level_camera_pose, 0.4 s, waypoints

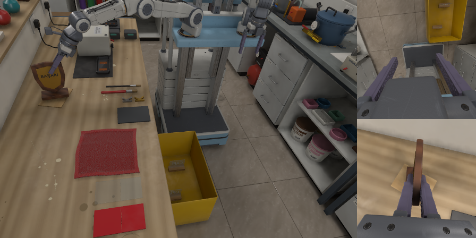R -491 590 877, -55 78 -29, -38 7 92, 12. L 411 535 1111, 0 100 0, -98 0 -20, 80. Camera 1607, 7 68 73, 100 -9 0
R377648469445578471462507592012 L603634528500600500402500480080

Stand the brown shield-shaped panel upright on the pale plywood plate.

R377650469445578471462507592000
